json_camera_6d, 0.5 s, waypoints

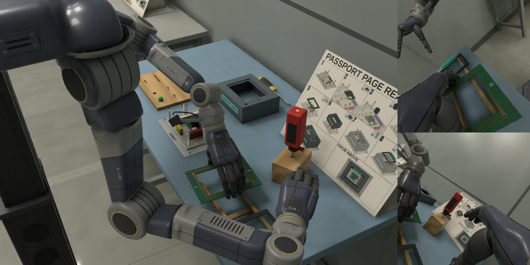R 209 152 955, 26 21 94, 21 -97 16, 96, tips 15 -12 123, 21 106 124, 4 106 125, -13 107 122, -28 104 102. L 58 130 1168, 7 82 57, -33 -52 79, 96, tips 16 24 117, 21 -119 116, 4 -119 119, -12 -119 114, -29 -108 100. Base. Camera 845, -6 -81 -59
{"right": {"position": [0.209, 0.152, 0.955], "rotation": [-0.942, -0.155, 0.297, 0.208, -0.965, 0.157], "gripper": 0.096, "thumb": [0.015, -0.012, 0.123], "index": [0.021, 0.106, 0.124], "middle": [0.004, 0.106, 0.125], "ring": [-0.013, 0.107, 0.122], "little": [-0.028, 0.104, 0.102]}, "left": {"position": [0.058, 0.130, 1.168], "rotation": [-0.939, 0.248, -0.236, -0.335, -0.518, 0.787], "gripper": 0.096, "thumb": [0.016, 0.024, 0.117], "index": [0.021, -0.119, 0.116], "middle": [0.004, -0.119, 0.119], "ring": [-0.012, -0.119, 0.114], "little": [-0.029, -0.108, 0.100]}, "base": [0.000, 0.000, 0.000]}

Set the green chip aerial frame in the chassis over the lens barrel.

{"right": {"position": [0.208, 0.152, 0.956], "rotation": [-0.942, -0.154, 0.298, 0.208, -0.965, 0.158], "gripper": 0.096, "thumb": [0.015, -0.012, 0.123], "index": [0.021, 0.106, 0.124], "middle": [0.004, 0.106, 0.125], "ring": [-0.013, 0.107, 0.122], "little": [-0.028, 0.104, 0.102]}, "left": {"position": [0.033, 0.056, 1.239], "rotation": [-0.990, -0.026, 0.141, 0.131, -0.568, 0.813], "gripper": 0.096, "thumb": [0.013, 0.012, 0.121], "index": [0.021, -0.104, 0.122], "middle": [0.005, -0.109, 0.121], "ring": [-0.012, -0.115, 0.116], "little": [-0.029, -0.108, 0.100]}, "base": [0.000, 0.000, 0.000]}
